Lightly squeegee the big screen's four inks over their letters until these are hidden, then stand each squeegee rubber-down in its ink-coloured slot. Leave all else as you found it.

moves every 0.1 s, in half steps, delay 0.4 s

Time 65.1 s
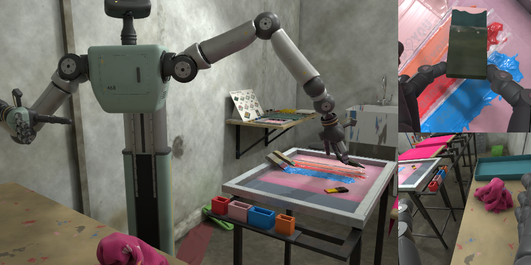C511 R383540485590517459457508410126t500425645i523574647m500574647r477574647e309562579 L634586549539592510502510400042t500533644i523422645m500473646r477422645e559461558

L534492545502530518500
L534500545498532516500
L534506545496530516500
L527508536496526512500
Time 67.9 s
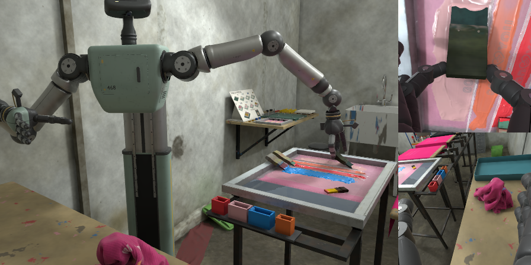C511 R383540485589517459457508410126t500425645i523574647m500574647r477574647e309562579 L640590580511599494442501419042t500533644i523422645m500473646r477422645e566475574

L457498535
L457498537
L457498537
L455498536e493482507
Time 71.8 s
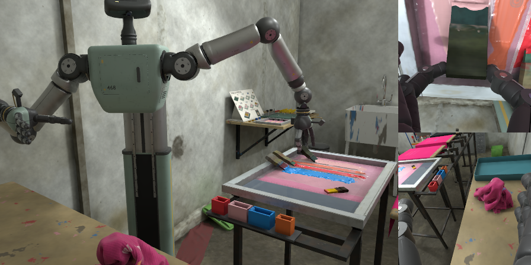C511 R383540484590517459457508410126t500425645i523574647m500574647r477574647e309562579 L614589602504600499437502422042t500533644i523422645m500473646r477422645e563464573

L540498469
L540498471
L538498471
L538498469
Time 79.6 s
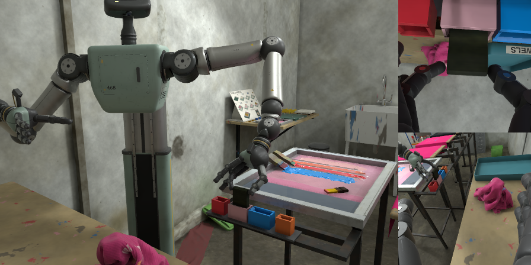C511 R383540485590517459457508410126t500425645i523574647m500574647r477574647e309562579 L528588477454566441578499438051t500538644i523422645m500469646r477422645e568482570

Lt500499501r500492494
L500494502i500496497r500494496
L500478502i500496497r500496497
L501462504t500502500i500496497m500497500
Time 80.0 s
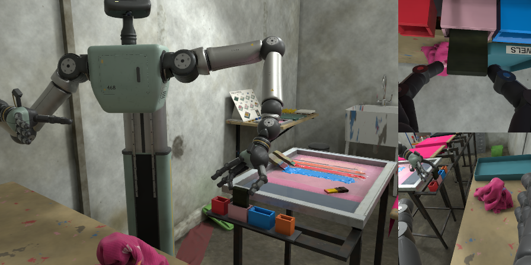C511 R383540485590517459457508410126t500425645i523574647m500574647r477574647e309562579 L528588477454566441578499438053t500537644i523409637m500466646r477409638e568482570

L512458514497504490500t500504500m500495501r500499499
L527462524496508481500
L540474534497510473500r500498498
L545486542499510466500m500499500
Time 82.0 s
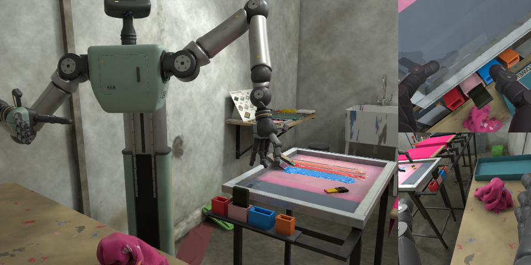C511 R383540485590517459457508410126t500425645i523574647m500574647r477574647e309562579 L558577512511591459527458414061t500540645i523397629m500461647r477399631e552445578

L521498587513530478500
L516500589513530481500
L514502593514532484500
L509506596514532484500
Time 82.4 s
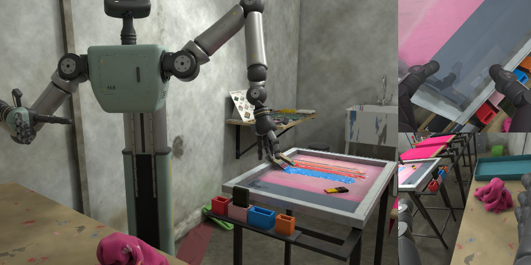C511 R383540485590517459457508410126t500425645i523574647m500574647r477574647e309562579 L563577525522591465507463408061t500540645i523397629m500461647r477399631e548440579

L507510598515532482500
L503514597515530482500e508512515
L499514599517528482500e519520482
L497514594517526480500e531530462
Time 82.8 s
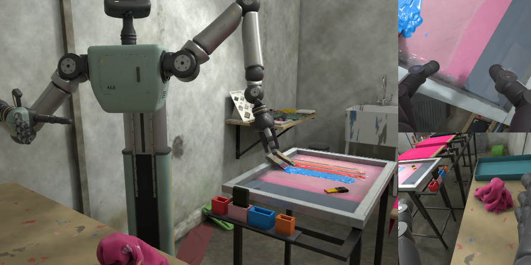C511 R383540485590517459457508410126t500425645i523574647m500574647r477574647e309562579 L567577544529590468481473406061t500540645i523397629m500461647r477399631e545437585

L498510576515520482500e533536468
L497508554512514487500e523528491
L498504532e512514502
L498500514502502498500
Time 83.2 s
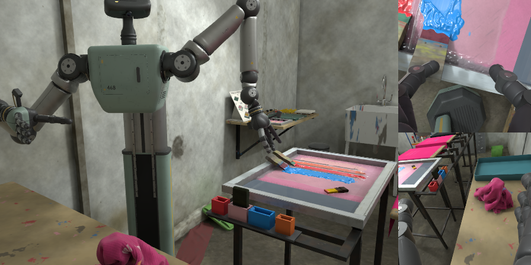C511 R383539485590517459457508410126t500425645i523574647m500574647r477574647e309562579 L568580567534590472455489411061t500540645i523397629m500461647r477399631e547439588

hold
hold
hold
hold
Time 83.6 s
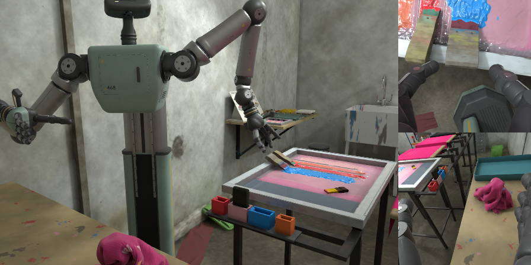C511 R383540484590517459457508410126t500425645i523574647m500574647r477574647e309562579 L568582580540588475445502417061t500540645i523397629m500461647r477399631e552445584

hold
L502500502
hold
hold
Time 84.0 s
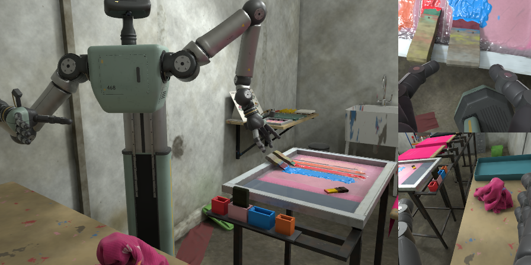C511 R383540484590517459457508410126t500425645i523574647m500574647r477574647e309562579 L568582580540588476445502417061t500540645i523397629m500461647r477399631e552445584

hold
L502514500
L506528499498500498500
L508532499
L508528499
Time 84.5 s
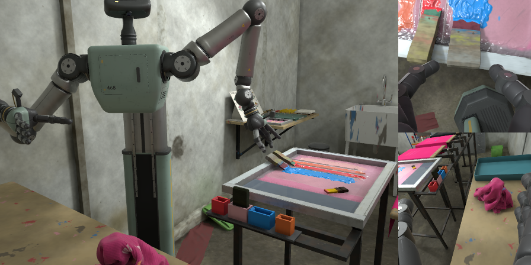C511 R383540484590517459457508410126t500425645i523574647m500574647r477574647e309562579 L568582580540588476445502417061t500540645i523397629m500461647r477399631e552445584

L506526497
L504522497
L502514500
hold
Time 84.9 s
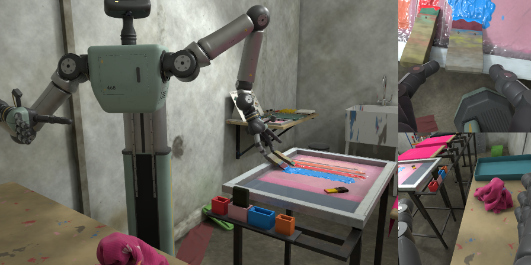C511 R383540485590517459457508410126t500425645i523574647m500574647r477574647e309562579 L570588579541588475445502417061t500540645i523397629m500461647r477399631e556450585

hold
Lt500498500m500502500r500498498
Lt500495500m500505500
Lt500491500m500509500
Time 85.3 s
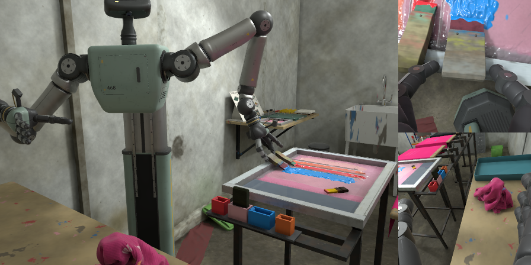C511 R383540484590517459457508410126t500425645i523574647m500574647r477574647e309562579 L571592578541588475445502417061t500540645i523397629m500461647r477399631e559455584

Lt500495500m500505500
Lt500495500m500505500
Lt500499500m500502500
Lt500490498i500502502m500516496r500499499
Lt500480495i500505504m500530490r500502502
Lt500473491i500506505m500538484r500505504
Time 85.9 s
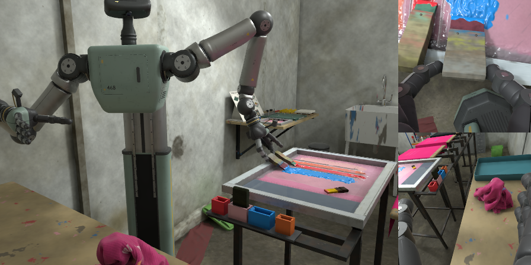C511 R383540484590517459457508410126t500425645i523574647m500574647r477574647e309562579 L570592578541588475445502417050t500535645i523397629m500467647r477400631e559456584

Li500506505r500507505
Li500506505m500537485r500507505
Lt500476492i500506505m500536486r500507505
Lt500476493i500507505m500535487r500507504
Lt500477493m500534487r500507504
hold
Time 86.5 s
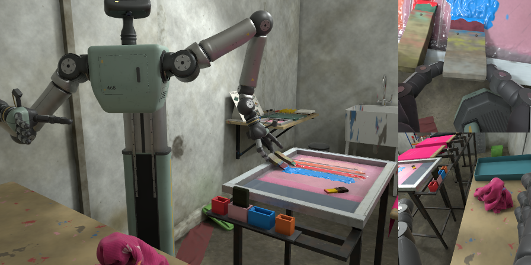C511 R383540485590517459457508410126t500425645i523574647m500574647r477574647e309562579 L570592578541588475445502417044t500532645i523403634m500470646r477405636e559456584

Li500503502m500533488r500505503
L499498504t500478493i500503502r500505503
hold
hold
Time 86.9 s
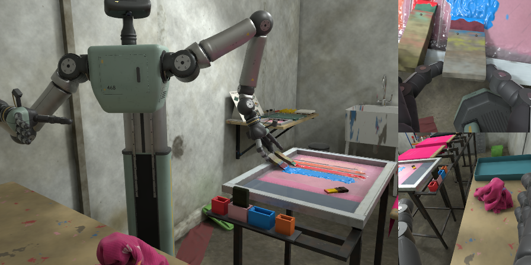C511 R383540485590517459457508410126t500425645i523574647m500574647r477574647e309562579 L570592578541588475445502417044t500532645i523410639m500470646r477414641e559456584

hold
L502486502503500504500
L506476503507502509500
L512472504512504516500
L516474502515506522500
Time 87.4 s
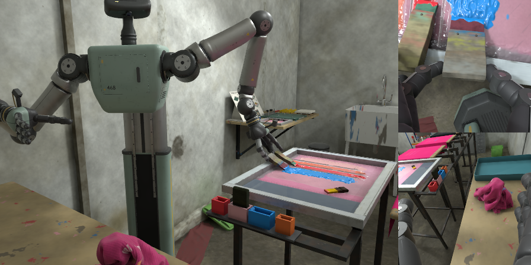C511 R383540484590517459457508410126t500425645i523574647m500574647r477574647e309562579 L571592579541588475445502417044t500532645i523413641m500470646r477419644e559456584

L520474505519506527500
L520476505519506527500
L516482504515504520500
L512486504510502513500
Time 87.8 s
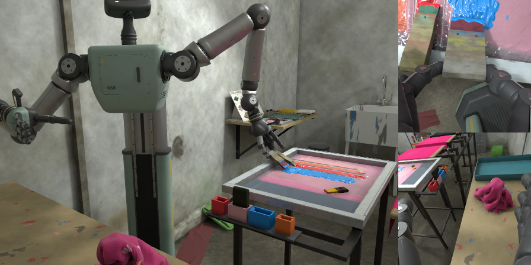C511 R383540485589517459457508410126t500425645i523574647m500574647r477574647e309562579 L572588579534592479443502418044t500532645i523414642m500470646r477420645e554448581

L505492505505502507500
hold
hold
L498498502
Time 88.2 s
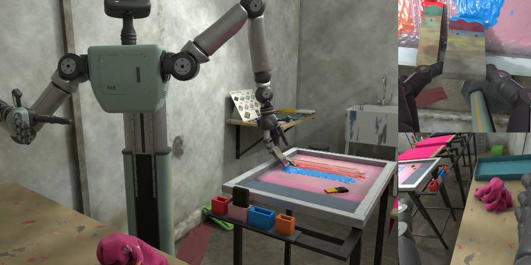C511 R383540484589517459457508410126t500425645i523574647m500574647r477574647e309562579 L575584579516598490440502420044t500532645i523414642m500470646r477420645e548440572

hold
hold
L498510500498500502500
L500520498496498501500
L504522497
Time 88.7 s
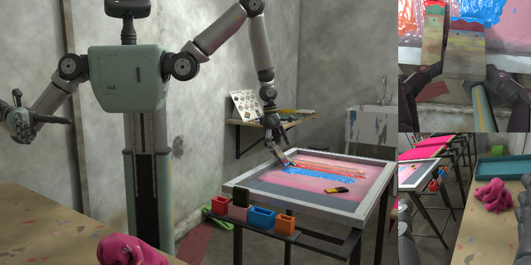C511 R383540485590517459457508410126t500425645i523574647m500574647r477574647e309562579 L576583580513599492439502421044t500532645i523414642m500470646r477420645e547439570

L511518493
L524510483
L534502472
L541498467
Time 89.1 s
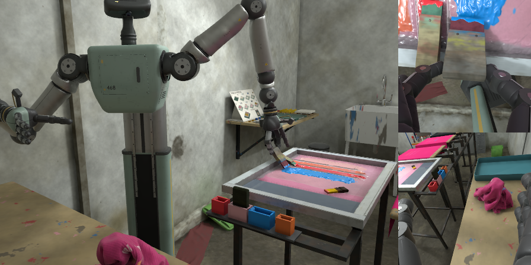C511 R383540485590517459457508410126t500425645i523574647m500574647r477574647e309562579 L576586579512599491440500420044t500532645i523414642m500470646r477420645e549441571

L540500469
L540500469
L540500471
L540500469
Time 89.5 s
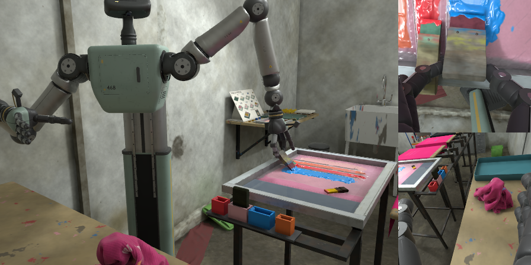C511 R383540485590517459457508410126t500425645i523574647m500574647r477574647e309562579 L582587574513599491440500420044t500532645i523414642m500470646r477420645e551444570

L540500469
L540498469
L540498469
L540500469
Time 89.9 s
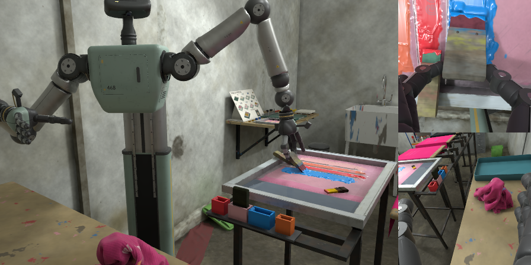C511 R383540485590517459457508410126t500425645i523574647m500574647r477574647e309562579 L590588568513599491440500420044t500532645i523414642m500470646r477420645e552446569

L540500469
L540500469
L540500469
L540498469
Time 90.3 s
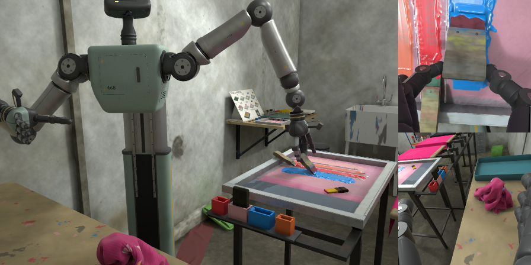C511 R383540485590517459457508410126t500425645i523574647m500574647r477574647e309562579 L600587560512599491440500420044t500532645i523414642m500470646r477420645e554448567

L540498469
L540498471
L538498471
L534490472
